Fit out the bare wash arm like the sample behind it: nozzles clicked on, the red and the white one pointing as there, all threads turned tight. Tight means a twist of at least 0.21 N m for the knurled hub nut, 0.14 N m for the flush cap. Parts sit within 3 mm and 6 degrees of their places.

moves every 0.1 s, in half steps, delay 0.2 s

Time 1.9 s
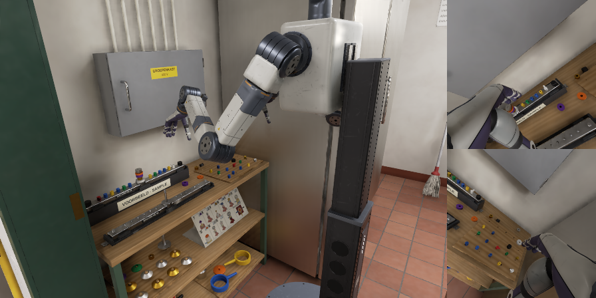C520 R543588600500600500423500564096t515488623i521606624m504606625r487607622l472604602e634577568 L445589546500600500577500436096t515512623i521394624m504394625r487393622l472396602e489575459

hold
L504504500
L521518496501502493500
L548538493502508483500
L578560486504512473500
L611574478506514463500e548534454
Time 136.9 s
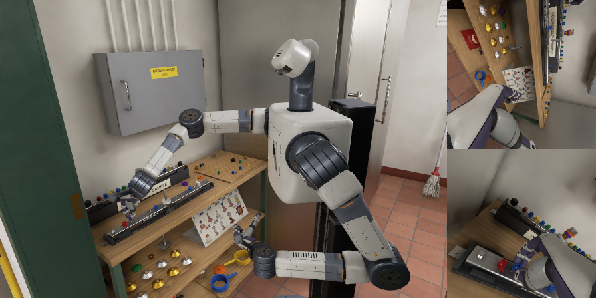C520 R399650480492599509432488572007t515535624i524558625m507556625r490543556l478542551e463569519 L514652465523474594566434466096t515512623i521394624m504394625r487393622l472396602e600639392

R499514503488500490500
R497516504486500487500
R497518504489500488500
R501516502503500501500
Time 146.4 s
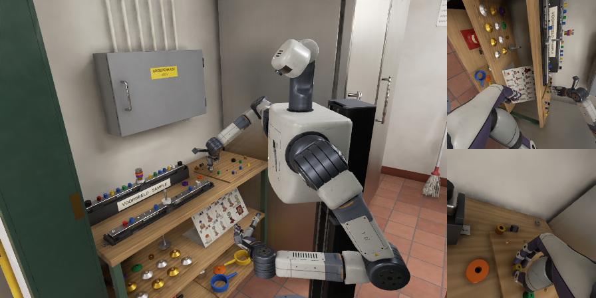C520 R474657603498599512484488598008t515533624i524556626m506557625r491540560l479540554e547571597 L514652465523474594566434466096t515512623i521394624m504394625r487393622l472396602e600639392

R478466462500496500500r499501497l500501498
R460468437500490500500
R447474417500486500500
R442478406500486500500
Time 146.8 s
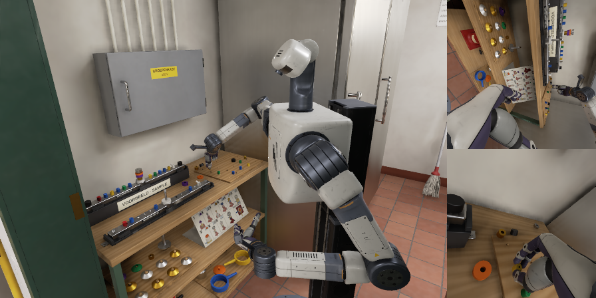C520 R469650595497599512481488597008t515533624i524556626m506557625r490541557l479540552e544570597 L514652465523474594566434465096t515512623i521394624m504394625r487393622l472396602e600639392

R442480402501486497500r500502499l500501499
R441480400499486498500
R440480403500486500500
R440480403500486500500
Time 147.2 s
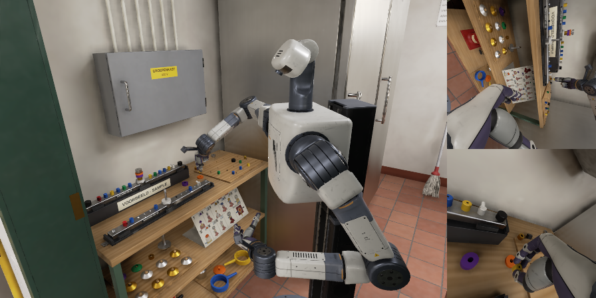C520 R457645575497599512471488595008t515533624i524556626m506557625r490542556l478541551e526569594 L514652465523474594566434465096t515512623i521394624m504394625r487393622l472396602e600639392

R442480402500486500500
R442480402500486500500
R441480404500486500500
R440480403498484501500
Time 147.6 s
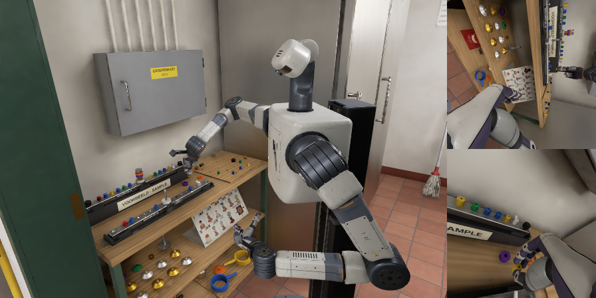C520 R445641555495599512462487592008t515533624i524556626m506557625r490543556l478541551e507568586 L514652465523474594566434465096t515512623i521394624m504394625r487393622l472396602e600639392

R443480404498484501500
R442480402500486500500
R440480403500486500500
R440480403500486500500
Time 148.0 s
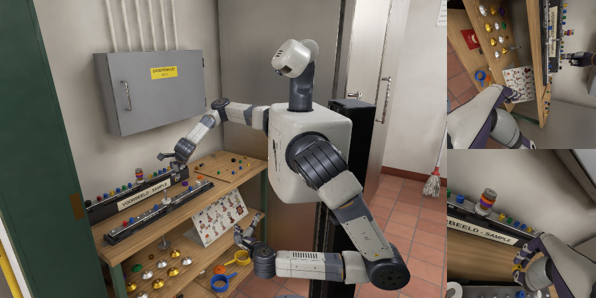C520 R433637535494599511452488587008t515533624i524556626m506557625r490543556l478541551e490568574 L514652465523474594566434466096t515512623i521394624m504394625r487393622l472396602e600639392

R444488405500486500500
R447502412500486500500
R449518416498486501500t500510497i498493497
R447530412498486501500
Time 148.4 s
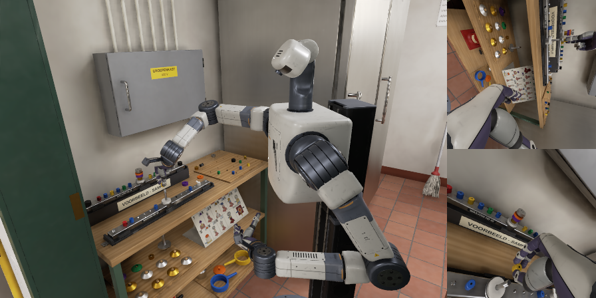C520 R422635515494599511444488582008t515533624i524556626m506557625r490543556l478541551e477567559 L514652465523474594566434465096t515512623i521394624m504394625r487393622l472396602e600639392

R446536409500486500500t501511497
R444540405500486500500t502512496i498493497m500495498
R449534416499488503500t502514496i498492497
R460528433499490503500
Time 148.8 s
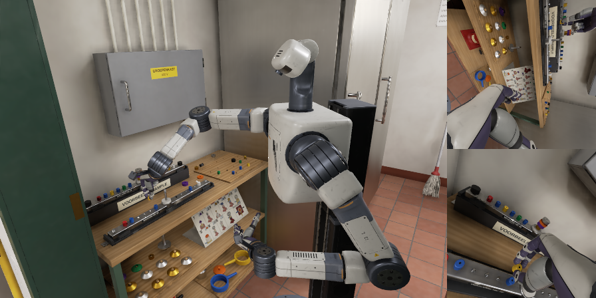C520 R410642497493599510436488576008t514533624i523556625m506557625r490543556l478541551e468572542 L514652465523474594566434466096t515512623i521394624m504394625r487393622l472396602e600639392

R473518458501494502500
R483512473500496500500
R490506485
hold
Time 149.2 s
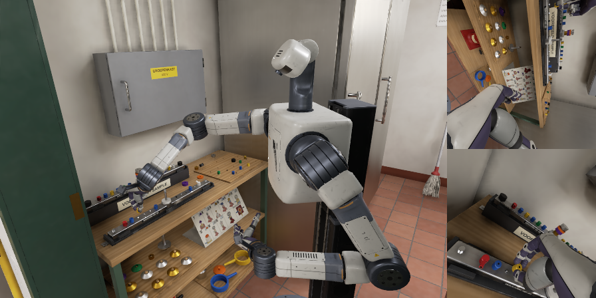C520 R404646486492599509432488573007t514534624i523556625m506557625r490543556l478541551e465575531 L514652465523474594566434465096t515512623i521394624m504394625r487393622l472396602e600639392

hold
hold
hold
hold
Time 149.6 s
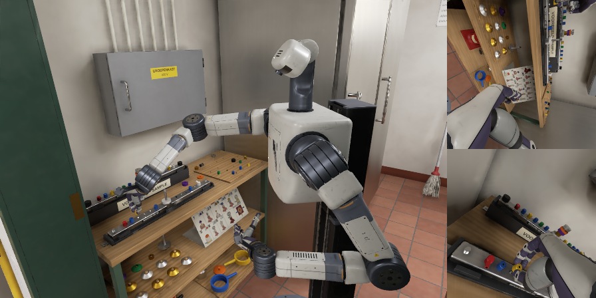C520 R403647485492599509432488573007t514534624i523556625m506557625r490543556l478541551e465576530 L514652465523474594566434465096t515512623i521394624m504394625r487393622l472396602e600639392

R499512503t502518494i498489496m500492496
R498522505t502519493m500491496
R500524504i498488495
R501520502t502513496i498492497m499494498
R498516501495498496500m499494497
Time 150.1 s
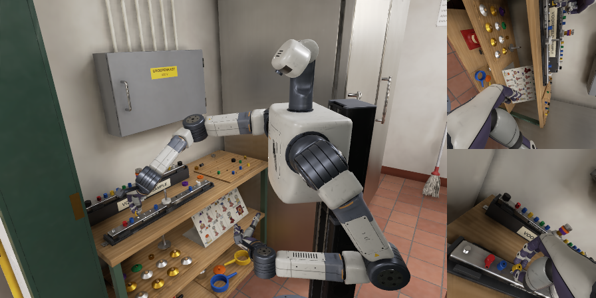C520 R403649486492599509432488573007t514534624i524555626m507557625r490543556l478541551e465577530 L514652465523474594566434465096t515512623i521394624m504394625r487393622l472396602e600639392

R497512504488498490500
R497514506485500485500t502515495i498491496m500493497
R498516505487500489500t503518494i498490496m500493497
R502516499503500501500t503520493i498489496m499492497
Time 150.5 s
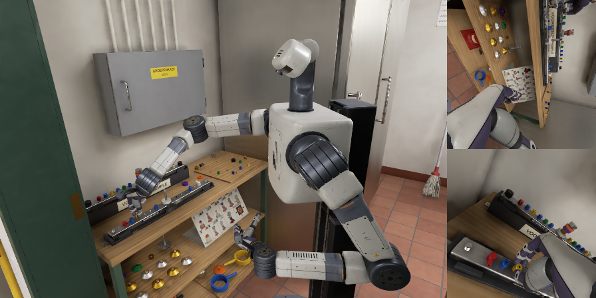C520 R403651486496600504431494573007t514534624i523556625m506557625r490543556l478541551e466578532 L514652465523474594567434465096t515512623i521394624m504394625r487393622l472396602e600639392

R508518494517500516500
R511520490527500522500t503519493
R510520493525500521500m500491496
R502518499507500505500
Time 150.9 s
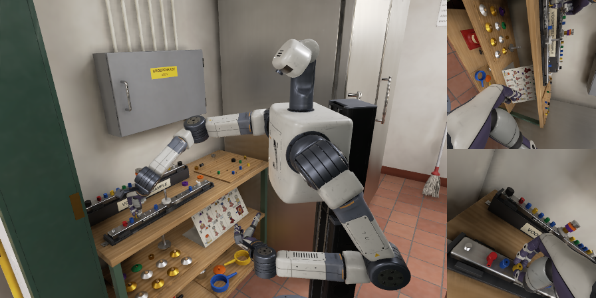C520 R403652485491599508432488572006t514535624i524555625m505557625r490543556l478541551e465579529 L514652465523474594567434465096t515512623i521394624m504394625r487393622l472396602e600639392

R497518506486500487500
R492516511475500475500
R494516510476500476500
R498518505494500492500
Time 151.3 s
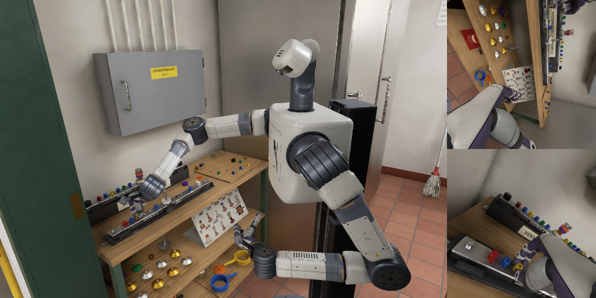C520 R404652485490599510432486572006t515535623i524556626m506556625r490543556l478541551e465579530 L514652465523474594567434465096t515512623i521394624m504394625r487393622l472396602e600639392

R504516498511500508500
R505512497515500510500
R502508499
R501504502
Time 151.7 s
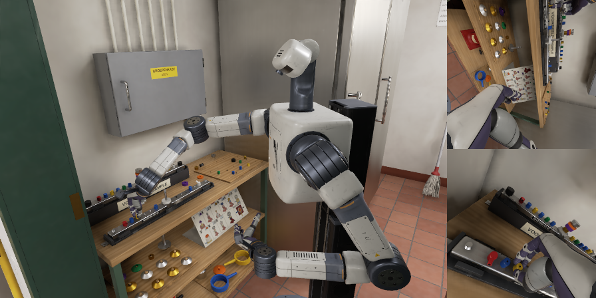C520 R403652485492599508432489573006t515535623i524555626m506556625r490543556l478541551e465579530 L514652465523474594567434465096t515512623i521394624m504394625r487393622l472396602e600639392

R501500502
Ri497488495m500492497
hold
hold
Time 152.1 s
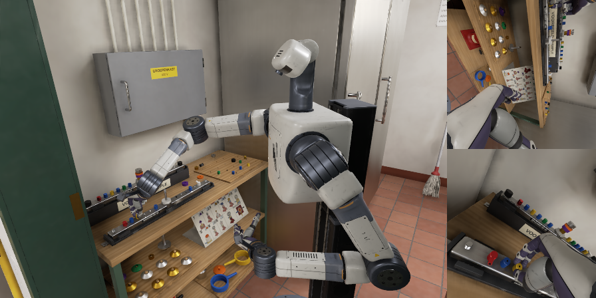C520 R403652485492599509432488573006t515534624i524555626m506556625r490543556l478541551e465578529 L514652465523474594566434465096t515512623i521394624m504394625r487393622l472396602e600639392

R500506500t503523491i497486494m499489495
R500510500499500498500t503525490i497485493m499489494
R498514501495500496500
R496518502492498493500m499489494
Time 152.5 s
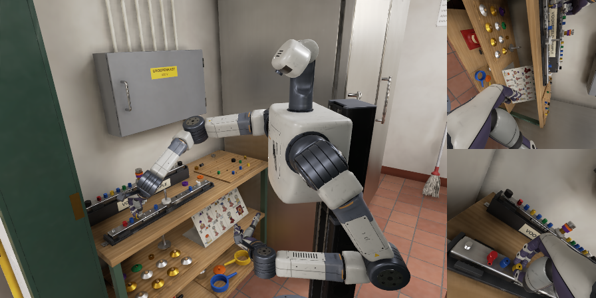C520 R404652485492599509432488573006t515534624i524555625m506556625r490543556l478541551e465578529 L514652465523474594566434465096t515512623i521394624m504394625r487393622l472396602e600639392

R497522504490498489500
R497524504491500491500
R500526500502500499500
R504526495512500510500i496489495m500489495
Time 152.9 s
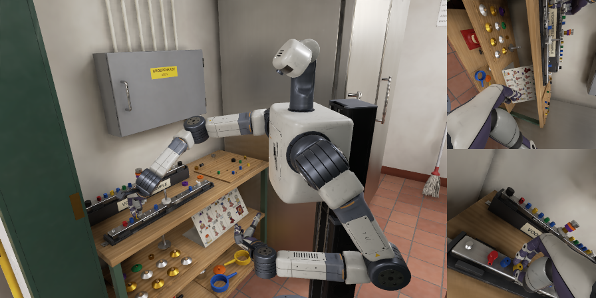C520 R403653486496600504431494573005t515534624i525553625m505556624r490543556l478541551e466579531 L515652465523475594567434465096t515512623i521394624m504394625r487393622l472396602e600639392

R508526494519500515500
R506524495517500516500
R504522498504500503500
R499520503490500489500
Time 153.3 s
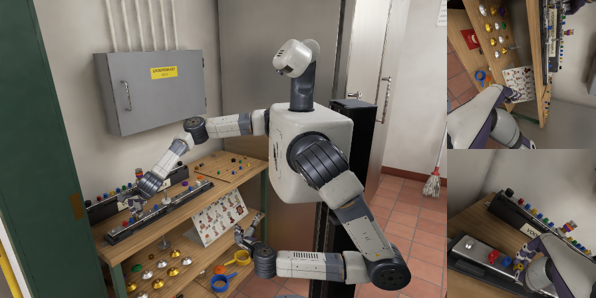C520 R404653485488599512433483572005t514536623i524555625m505557624r490543556l478541551e465579527 L514652465523474594567434465096t515512623i521394624m504394625r487393622l472396602e600639392

R496514505489500488500
R497510504
R498504501
R498500501
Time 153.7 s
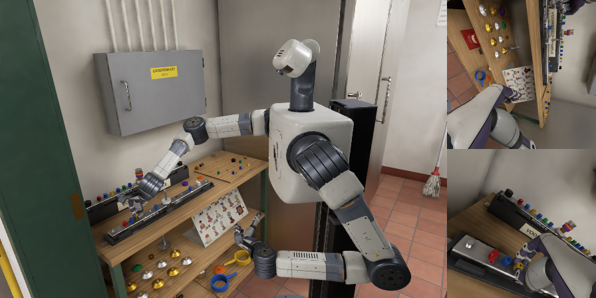C520 R404653485491599509432487572005t514536623i524556625m505557625r490543556l478541551e465579529 L514652465523475594567434466096t515512623i521394624m504394625r487393622l472396602e600639392

R498500501
hold
hold
Rt502512496i498493498m500494497
